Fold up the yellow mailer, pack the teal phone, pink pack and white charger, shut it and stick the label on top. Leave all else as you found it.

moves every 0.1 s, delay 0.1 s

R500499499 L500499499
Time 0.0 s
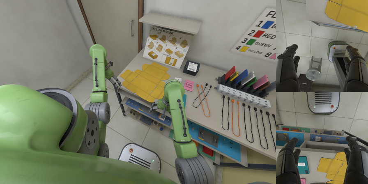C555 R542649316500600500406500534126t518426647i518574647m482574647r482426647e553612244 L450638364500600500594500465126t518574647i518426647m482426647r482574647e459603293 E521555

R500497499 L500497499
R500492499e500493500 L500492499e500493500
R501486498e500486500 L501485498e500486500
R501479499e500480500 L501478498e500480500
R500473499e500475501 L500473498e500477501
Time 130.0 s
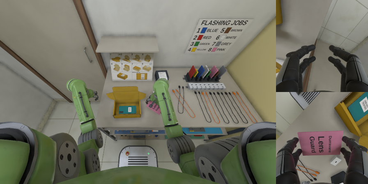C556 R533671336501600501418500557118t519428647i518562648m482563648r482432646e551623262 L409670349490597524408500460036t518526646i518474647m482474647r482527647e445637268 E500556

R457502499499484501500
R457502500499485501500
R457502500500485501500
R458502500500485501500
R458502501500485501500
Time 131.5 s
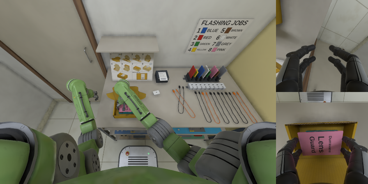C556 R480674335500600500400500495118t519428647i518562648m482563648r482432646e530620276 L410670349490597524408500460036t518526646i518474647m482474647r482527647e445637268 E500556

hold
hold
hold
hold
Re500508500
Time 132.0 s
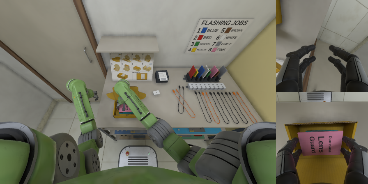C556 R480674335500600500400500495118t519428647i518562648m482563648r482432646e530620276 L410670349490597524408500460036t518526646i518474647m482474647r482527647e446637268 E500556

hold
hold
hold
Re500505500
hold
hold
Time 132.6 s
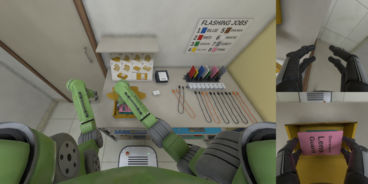C556 R480674335500600500400500495118t519428647i518562648m482563648r482432646e530622276 L410670349490597524408500460036t518526646i518474647m482474647r482527647e445637268 E500556

hold
hold
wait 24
R501508505500499500500
R500518511
R501525508
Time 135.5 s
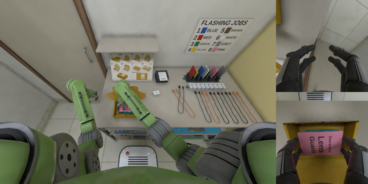C556 R480677337500600500400500494118t519428647i518562648m482563648r482432646e529622277 L410670349490597524408500460036t518526646i518474647m482474647r482527647e445637268 E500556

R501528503
R501528499
R501524499
R501518498
R501512499
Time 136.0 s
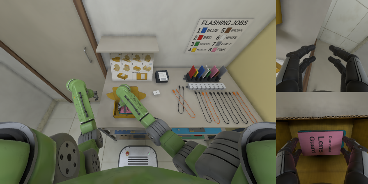C556 R480691338500600499400500494118t519428647i518562648m482563648r482432646e529626279 L410670349490597524408500460036t518526646i518474647m482474647r482527647e445637268 E500556

R501506499
R501502499501500500500
R501500499
hold
hold
hold
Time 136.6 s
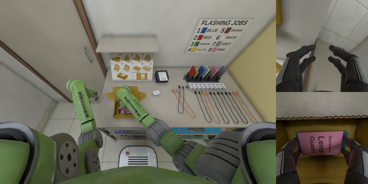C556 R480693338500600500400500494118t519428647i518562647m482563648r482432646e529627278 L410670349490597524408500460036t518526646i518474647m482474647r482527647e445637268 E500556

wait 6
Ri500495501m500496501r500511502
R501499499t500499500i500502501m500502501r500504502
Rt500497499i500510499m500509499r500496500
Rt500496499i500512498m500511498r500493499
Ri500510498m500510498r500492499
Ri500505499m500505499
Rr500499500
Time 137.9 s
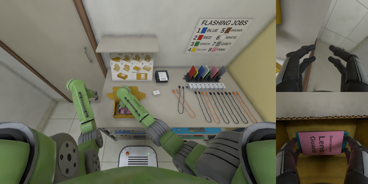C556 R480693338500600500400500494126t519424646i518574646m482574646r482426646e529627278 L410670349490597524408500460036t518526646i518474647m482474647r482527647e445637268 E500556

hold
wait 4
R501492499
R501478499
R501468499
R501465498
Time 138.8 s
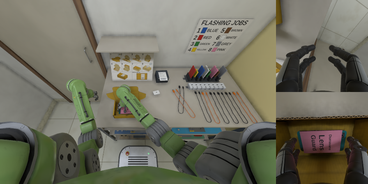C556 R480689338500600500400500494126t519424646i518576646m482576646r482425646e529626278 L410670349490597524408500460036t518526646i518474647m482474647r482527647e445637268 E500556

R501466493e500493499
R502470483
R502478481
R501489488
hold
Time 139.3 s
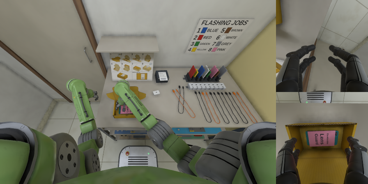C556 R480673333500600501400500494126t519424646i518576646m482576646r482425646e531622275 L410670349490597524408500460036t518526646i518474647m482474647r482527647e445637268 E500556

hold
hold
hold
hold
R502499498
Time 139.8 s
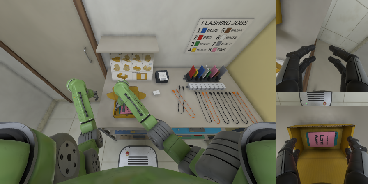C556 R480672333500600500400500494126t519424646i518576646m482576646r482425646e530622275 L410670349490597524408500460036t518526646i518474647m482474647r482527647e445637268 E500556

hold
hold
R501500499
hold
R504499499t500504501i500496501m500496501r500501501
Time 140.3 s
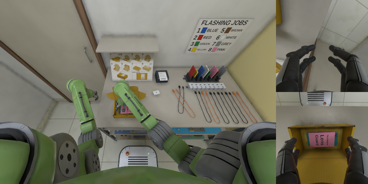C556 R480672332500600500400500494126t519424646i518576646m482576646r482425646e531622275 L410670349490597524408500460036t518526646i518474647m482474647r482527647e445637268 E500556

R525499500t500510501i500490501m500491501r500507501
R549499501500498500500t500513501i500487501m500488501r500512501
R561499500t500511500i500489500m500489500r500512500
R564499501500498500500t500508499i500490499m500490499r500511499
R563500501500498500500t500505499i500490499m500490499r500511499
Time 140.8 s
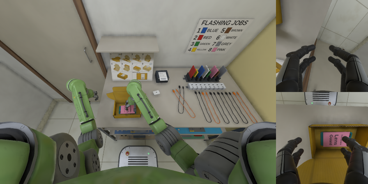C556 R500672334499600500400499492107t518438647i518562647m482562647r482437647e539624270 L410670349490597524408500460036t518526646i518474647m482474647r482527647e445637268 E500556

R562500502500497499500t500505500i500489500m500489500r500511500
R562500503t500505500i500495500m500495500r500505500
R561500506500498499500t500507500i500496500m500495500r500505500
R557504516500496499500t500499500i500495500m500495500r500506500
R551508528500495499500t500510501i500477499m500477499r500524499
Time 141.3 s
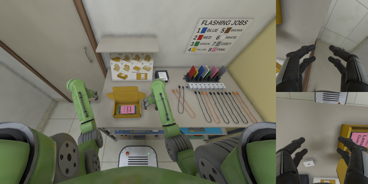C556 R533672337499600500401499487087t518447646i518551646m482551647r482449646e550627263 L410670349490597524408500460036t518526646i518474647m482474647r482527647e445637268 E500556

R537511542500495499500t500501500i500499500m500499500r500501500
R523514553500494498500t500503500i500505500m500505500r500495500
R510515559501494499500
R502515560501494499500
R498515559502494499500
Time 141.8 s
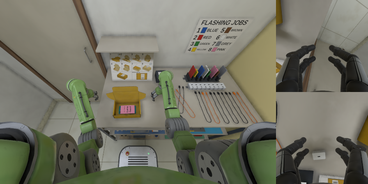C556 R546680363499600498403499477082t518450647i518548647m482548647r482452647e551626284 L409670349490597524408500460036t518526646i518474647m482474647r482527647e445637268 E500556

R497513557502494499500
R499508537
R500501514503499500500
hold
hold
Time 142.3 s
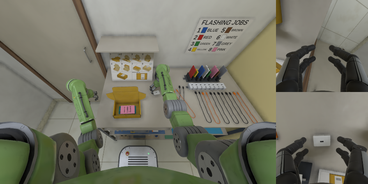C556 R545685381500600499404500471083t518450647i518549647m482549647r482451647e550617304 L410670348490597524408500460036t518526646i518474647m482474647r482527647e445637267 E500556

hold
hold
R499501501
R498501501
hold
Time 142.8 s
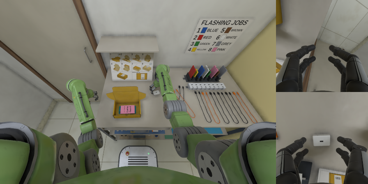C556 R545685382500600500404500471083t518450647i518549647m482549647r482451647e550618305 L410670349490597524408500460036t518526646i518474647m482474647r482527647e445637268 E500556

hold
hold
hold
R501514500
R501527501
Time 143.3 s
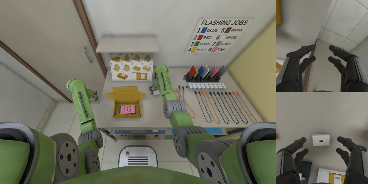C556 R544685383500600501404500471083t518450647i518549647m482549647r482451647e550618305 L409670349490597524408500460036t518526646i518474647m482474647r482527647e445637268 E500556

R501526500
R500517500
R500509498
hold
hold
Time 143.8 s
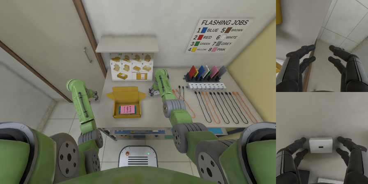C556 R544696383500600500404500471083t518450647i518549647m482549647r482451647e550618306 L410670349490597524408500460036t518526646i518474647m482474647r482527647e445637267 E500556

hold
Re499502503
hold
Rt500507500i500494500m500495500r500506500
Rt500513500i500489500m500489500r500511500
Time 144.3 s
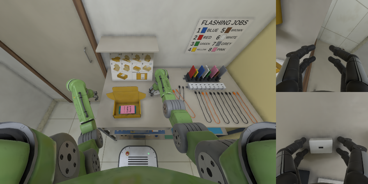C556 R545696383500600500404500471083t518450647i518549647m482549647r482451647e550619306 L409670349490597524408500460036t518526646i518474647m482474647r482527647e445637268 E500556

Rt500512500i500488500m500488500r500512500
Rt500508500i500488500m500488500r500512500
Rt500509500i500488500m500488500r500512500
Rt500501500i500499500m500499500r500501500
Rt500504499i500493499m500493499r500507499
Rt500509497i500486497m500486497r500514497
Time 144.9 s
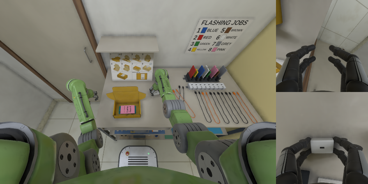C556 R545696383500600500404500471058t518463647i518538647m482537647r482463647e550619306 L410670349490597524408500460036t518526646i518474647m482474647r482527647e445637268 E500556

Rt500512497i500481496m500482496r500518496
Ri500482497
R501497499
R501494499
R500490499i500483497
R500486499
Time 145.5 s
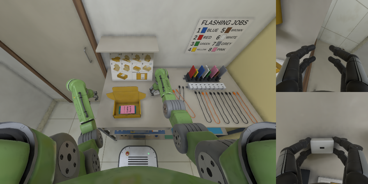C556 R545694383500600500404500471057t518464646i518537646m482536646r482464646e550619306 L409670349490597524408500460036t518526646i518474647m482474647r482527647e445637267 E500556

R500480499
R500477498
R501480499
hold
hold
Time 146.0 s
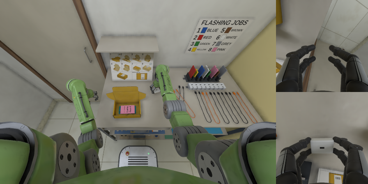C556 R545685383500600501404500471057t518464646i518537646m482536646r482464646e550618305 L410670349490597524408500460036t518526646i518474647m482474647r482527647e445637268 E500556

R500499499
hold
R500492487
R501480465500502500500e501519469
R502471450500503500500
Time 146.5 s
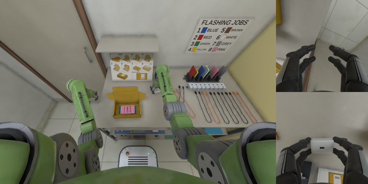C556 R545683379500600500404500471057t518464646i518537646m482536646r482464646e550619303 L410670348490597524408500460036t518526646i518474647m482474647r482527647e445637267 E500556

R502469445499503500500
R497470445499504500500
R490471447498504500500
R477475453498504500500
R463481462498505500500
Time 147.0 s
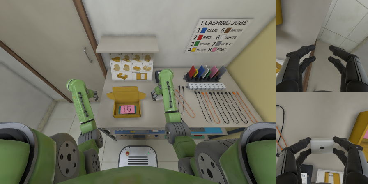C556 R542667352500600502402501478057t518464646i518537646m482536646r482464646e551625279 L409670349490597524408500460036t518526646i518474647m482474647r482527647e445637268 E500556

R451489472498505501500
R444495482498504501500
R440499488499504501500
R438501491499504501500
R439501492499504501500
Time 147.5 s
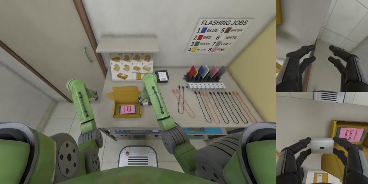C556 R515663340500600501401501486057t518464646i518537646m482536646r482464646e545621270 L410670349490597524408500460036t518526646i518474647m482474647r482527647e445637268 E500556

R439501493500504501500
R439501493500504501500
R438501492500504501500
R452500493500503501500
R476499496501502501500
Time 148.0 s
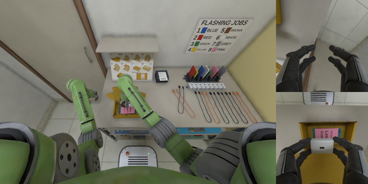C556 R483664335501600500400501494057t518464646i518537646m482536646r482464646e532616276 L410670349490597524408500460036t518526646i518474647m482474647r482527647e445637268 E500556

hold
hold
hold
R501499499500500501500
R500502499
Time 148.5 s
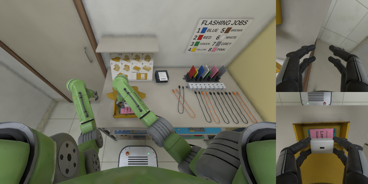C556 R480664335500600500400500495057t518464646i518537646m482536646r482464646e529616277 L410670349490597524408500460036t518526646i518474647m482474647r482527647e445637268 E500556

R501512501
R502522502
R502526501
R502527501
R502528501
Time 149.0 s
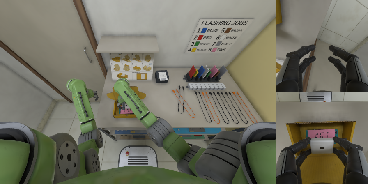C556 R480674336500600500400500495057t518464646i518537646m482536646r482464646e530619277 L410670349490597524408500460036t518526646i518474647m482474647r482527647e446637268 E500556

R502528500501499500500
R501528499
R500526499
R501519499
R501512499
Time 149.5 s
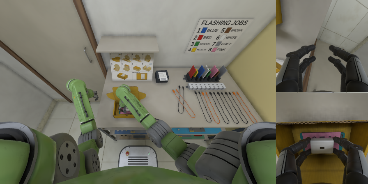C556 R480689336500600500400500494057t518464646i518537646m482536646r482464646e530624277 L410670349490597524408500460036t518526646i518474647m482474647r482527647e445637268 E500556

R501506499
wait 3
Rt500508499i500487498m500487498r500513498
Rt500503500i500496500m500496500r500505500
Rt500499500i500501500m500501500r500499500
Rt500499500m500501500r500499500
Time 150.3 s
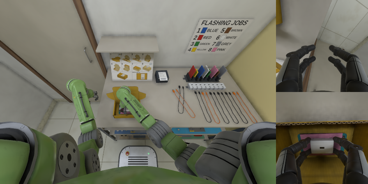C556 R480691336500600500400500494058t518463647i518537646m482537647r482463647e530625277 L410670349490597524408500460036t518526646i518474647m482474647r482527647e445637268 E500556

Rt500498500i500502500m500502500r500498500
Rt500498500i500502500m500502500r500498500
Rt500494500i500506500m500506500r500494500
Rt500494500i500508500m500508500r500492500
Ri500509500m500508500r500492500
Ri500507500m500507500r500494500
Ri500505500
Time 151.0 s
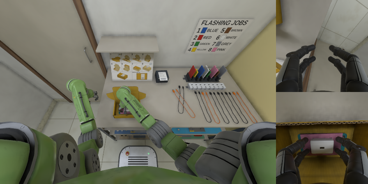C556 R480691336500600500400500494074t518456646i518546646m482546647r482454647e530625277 L410670349490597524408500460036t518526646i518474647m482474647r482527647e445637268 E500556

R501499499
Rm500501500r500499500
Ri500499500m500499500r500502500
R501496499i500496500m500497500r500503500
R501480499
R501464498m500497500
R501457493
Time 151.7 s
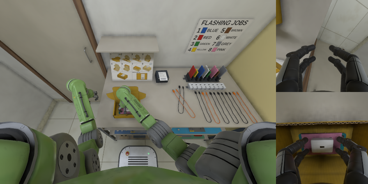C556 R480688336500600500400500494075t518455647i518547646m482547647r482454647e530624276 L410670349490597524408500460036t518526646i518474647m482474647r482527647e445637268 E500556

R501459489m500499500
R501475491
R501491496
hold
R500499500
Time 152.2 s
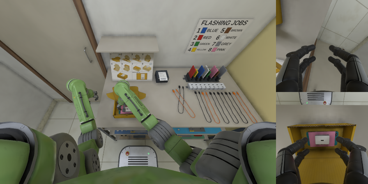C556 R480673333500600501400500494074t518455647i518546646m482545647r482455647e531620275 L410670349490597524408500460036t518526646i518474647m482474647r482527647e445637268 E500556

hold
hold
R502499498
R502498497
hold
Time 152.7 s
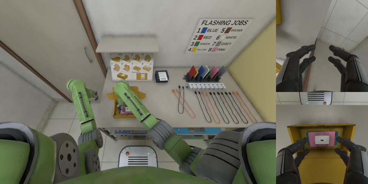C556 R480673333500600500400500494074t518455647i518546646m482545647r482455647e531619275 L410670349490597524408500460036t518526646i518474647m482474647r482527647e445637268 E500556

R501499499
hold
hold
R504499498497511503500t500506500i500494500m500494500r500506500 L512499501499505490500
R507498497494521506500t500511500i500488500m500489500r500511500e507500501 L523499503499510480500
R508498496493525507500t500512500i500488500m500488500r500512500 L527499505499512476500
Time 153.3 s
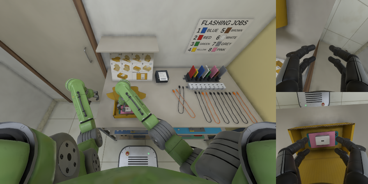C556 R481672333497600498400497505069t518458647i518543646m482543647r482457647e531619275 L413670350500597523407509464036t518526646i518474647m482474647r482527647e445636269 E500556

R508499496493525507500t500512500i500488500m500488500r500512500 L525499505499511477500
R507498496493526507500t500512500i500488500m500488500r500512500 L516499502499507485500
R507498496493526507500t500511500i500488500m500488500r500512500 L506498500
R508498495493525507500t500505500i500495500m500495500r500505500
R509498495493525507500t500503500i500495500m500495500r500505500 L502498499
